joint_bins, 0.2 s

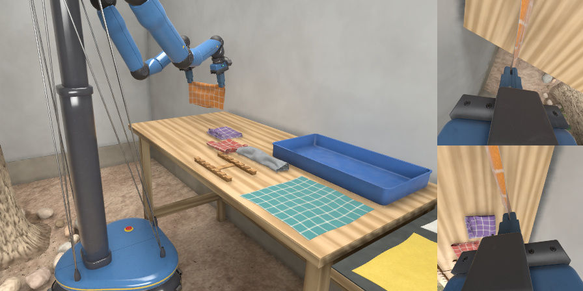R joints -30 43 64 -3 -95 -76, 637 87 226, 21 6 -98, 94 26 22, 3. L joints 12 21 101 -1 -109 -87, 570 324 224, 21 6 -98, -94 -25 -22, 3. Torso joints 766. Base. Camera -331 -1378 478, 52 79 -32, 84 -54 1

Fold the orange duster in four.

125 121 134 129 133 119 15 131 112 144 127 131 137 14 128 128 128 128
